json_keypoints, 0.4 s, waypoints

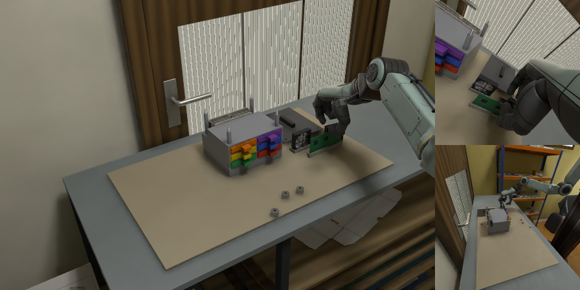R 679 -47 80, 16 2 -99, 98 9 17, 11, tips 22 34 128, 24 75 130, 8 52 89, -13 48 80. Base. Camera -178 491 654, 82 -22 -53, -29 -95 -6
{"arm": {"points": [659.0, -50.4, 198.0, 663.8, -48.9, 77.1, 693.7, -46.1, 82.2], "thumb": [22.4, 33.9, 128.4], "index": [23.7, 74.6, 130.1], "middle": [7.5, 52.5, 89.0], "ring": [-13.3, 48.3, 80.1]}, "base": [0.0, 0.0, 0.000]}

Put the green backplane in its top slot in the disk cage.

{"arm": {"points": [659.5, -51.1, 188.8, 666.6, -49.4, 68.4, 691.6, -47.1, 72.6], "thumb": [22.5, 39.2, 127.4], "index": [23.8, 71.1, 128.7], "middle": [7.9, 52.5, 88.2], "ring": [-13.3, 48.3, 79.7]}, "base": [-0.2, 0.0, 0.000]}
